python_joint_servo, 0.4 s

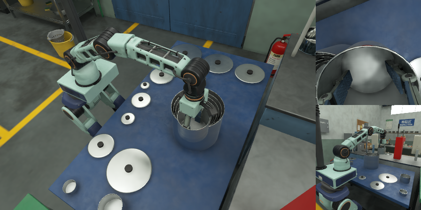R joints 10 53 11 41 -9 86 3, 691 -67 264, 1 0 -100, -9 -100 0, 74. Torso joints 329. Base. Camera 866 -507 971, -39 51 -77, 85 51 -9
arm.servo_j([0.167, 0.932, 0.189, 0.709, -0.155, 1.495, 0.052])
arm.gripper.move(0.074)
torso.move(0.329)
base.move(0.000, 0.000, 0.000)

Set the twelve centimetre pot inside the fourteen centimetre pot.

arm.servo_j([0.066, 0.793, 0.224, 0.953, -0.158, 1.397, 0.066])
arm.gripper.move(0.079)
